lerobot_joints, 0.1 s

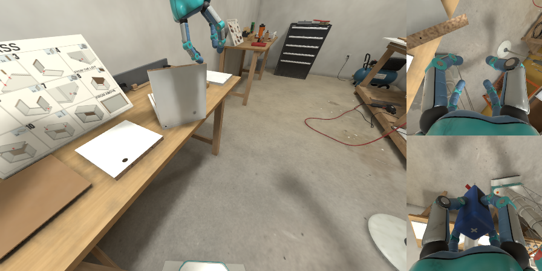R joints 90 84 -81 85 105 -93 -106, 475 -469 354, 1 0 -100, -58 81 -1, 34, tips 0 -23 122, 24 0 122, 0 25 122, -24 0 122. L joints 102 30 -103 70 -51 49 11, 551 7 254, 8 -41 -91, 81 -51 30, 57, tips 0 36 123, 35 0 123, 0 -35 123, -35 0 123. Torso joints 523. Base. Head 2 42. Camera 160 4 323, 74 2 -67, 3 -100 0
{"right_j1.pos": 89.8, "right_j2.pos": 84.2, "right_j3.pos": -80.7, "right_j4.pos": 84.6, "right_j5.pos": 105.2, "right_j6.pos": -92.5, "right_j7.pos": -106.4, "right_grip.pos": 27, "right_thumb_x.pos": 0.0, "right_thumb_y.pos": -22.9, "right_thumb_z.pos": 122.0, "right_index_x.pos": 23.7, "right_index_y.pos": 0.0, "right_index_z.pos": 121.8, "right_middle_x.pos": 0.0, "right_middle_y.pos": 24.9, "right_middle_z.pos": 122.5, "right_ring_x.pos": -24.2, "right_ring_y.pos": 0.0, "right_ring_z.pos": 122.0, "left_j1.pos": 102.3, "left_j2.pos": 30.3, "left_j3.pos": -102.8, "left_j4.pos": 70.1, "left_j5.pos": -51.0, "left_j6.pos": 49.1, "left_j7.pos": 10.8, "left_grip.pos": 45, "left_thumb_x.pos": 0.0, "left_thumb_y.pos": 35.5, "left_thumb_z.pos": 122.8, "left_index_x.pos": 34.9, "left_index_y.pos": 0.0, "left_index_z.pos": 122.8, "left_middle_x.pos": 0.0, "left_middle_y.pos": -34.8, "left_middle_z.pos": 122.6, "left_ring_x.pos": -35.0, "left_ring_y.pos": 0.0, "left_ring_z.pos": 123.2, "t1.pos": 522.7, "forward.pos": 0.0, "left.pos": 0.0, "turn_left.pos": 0.0, "pan.pos": 1.9, "tilt.pos": 42.0}

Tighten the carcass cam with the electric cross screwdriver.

{"right_j1.pos": 90.0, "right_j2.pos": 84.4, "right_j3.pos": -80.4, "right_j4.pos": 85.2, "right_j5.pos": 105.3, "right_j6.pos": -92.8, "right_j7.pos": -106.6, "right_grip.pos": 16, "right_thumb_x.pos": 0.0, "right_thumb_y.pos": 15.1, "right_thumb_z.pos": 91.5, "right_index_x.pos": -23.3, "right_index_y.pos": 2.0, "right_index_z.pos": 74.9, "right_middle_x.pos": 0.0, "right_middle_y.pos": -24.2, "right_middle_z.pos": 72.7, "right_ring_x.pos": 23.8, "right_ring_y.pos": 2.0, "right_ring_z.pos": 74.0, "left_j1.pos": 103.7, "left_j2.pos": 36.1, "left_j3.pos": -104.9, "left_j4.pos": 75.2, "left_j5.pos": -52.0, "left_j6.pos": 47.1, "left_j7.pos": 15.4, "left_grip.pos": 48, "left_thumb_x.pos": 0.0, "left_thumb_y.pos": 37.2, "left_thumb_z.pos": 122.8, "left_index_x.pos": 37.0, "left_index_y.pos": 0.0, "left_index_z.pos": 122.7, "left_middle_x.pos": 0.0, "left_middle_y.pos": -36.8, "left_middle_z.pos": 122.5, "left_ring_x.pos": -36.1, "left_ring_y.pos": 0.0, "left_ring_z.pos": 123.1, "t1.pos": 522.7, "forward.pos": -1.0, "left.pos": -0.1, "turn_left.pos": 0.1, "pan.pos": 1.9, "tilt.pos": 42.0}
